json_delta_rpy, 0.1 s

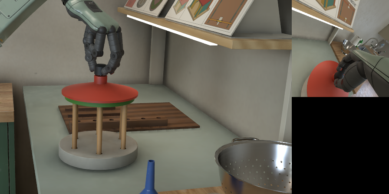R 502 -189 233, 0 0 -100, 27 -96 0, 27, tips 20 34 149, 31 79 150, 8 80 149, -13 50 70. Base. Camera -92 -1070 436, 62 74 -25, 77 -63 5

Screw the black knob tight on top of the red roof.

{"arm": {"position": {"x": -0.4, "y": 0.4, "z": -0.1}, "rotation": {"roll": 0.1, "pitch": -0.1, "yaw": 9.4}, "grip": 0.24, "index": {"index_x": 0.1, "index_y": 1.1, "index_z": 0.1}, "middle": {"middle_x": 0.0, "middle_y": 1.1, "middle_z": 0.2}}}
